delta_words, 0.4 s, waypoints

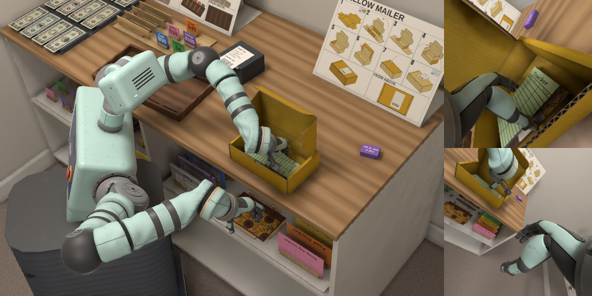R -46 1259 936, -1 100 0, 83 1 55, 56, tips 13 5 104, 18 74 105, 3 73 105. L 52 1401 1270, -13 98 12, -68 0 -73, 76, tips 13 5 105, 17 -84 106, 4 -84 106. Base. Camera 2230, -6 72 69, 100 8 0

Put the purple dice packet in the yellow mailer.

R right 1 away 1 tipaway 0 open 1t500500500i500499500m500499500 L left 17 up 70 near 13 open 1t500500500i500500501m500500500 B500500500
